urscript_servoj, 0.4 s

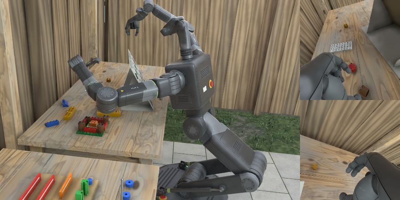R joints 145 43 -94 78 92 -88 35, 602 -261 352, 0 0 -100, 100 -1 0, 44, tips 15 17 124, 24 76 125, 6 76 126, -10 40 66, -22 40 59. L joints 90 58 -56 89 113 -83 -16, 531 248 119, -30 -22 -93, -59 81 0, 33, tips 15 -13 124, 15 -80 126, 6 -44 74, -10 -40 66, -21 -39 60. Torso joints 117. Base. Camera -454 1519 724, 41 -83 -38, -88 -47 6
servoj([2.5378, 0.7545, -1.6334, 1.3641, 1.6070, -1.5432, 0.6144]) # right
rq_move(137) # right
set_thumb([0.015, 0.017, 0.124]) # right
set_index([0.024, 0.076, 0.125]) # right
set_middle([0.006, 0.076, 0.126]) # right
set_ring([-0.010, 0.040, 0.066]) # right
set_little([-0.022, 0.040, 0.059]) # right
servoj([1.5725, 1.0108, -0.9820, 1.5450, 1.9804, -1.4465, -0.2867]) # left
rq_move(166) # left
set_thumb([0.015, -0.013, 0.124]) # left
set_index([0.015, -0.080, 0.126]) # left
set_middle([0.006, -0.044, 0.074]) # left
set_ring([-0.010, -0.040, 0.066]) # left
set_little([-0.021, -0.039, 0.060]) # left
set_torso([0.117])
set_base([0.000, 0.000, 0.0000])

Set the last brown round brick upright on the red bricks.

rq_move(139) # right
set_little([-0.021, 0.039, 0.059]) # right
servoj([1.6088, 0.8585, -0.9880, 1.3456, 2.0302, -1.6620, -0.5480]) # left
set_thumb([0.015, -0.014, 0.124]) # left
set_middle([0.006, -0.043, 0.073]) # left
set_little([-0.021, -0.039, 0.059]) # left
set_base([0.000, 0.000, 0.0001])
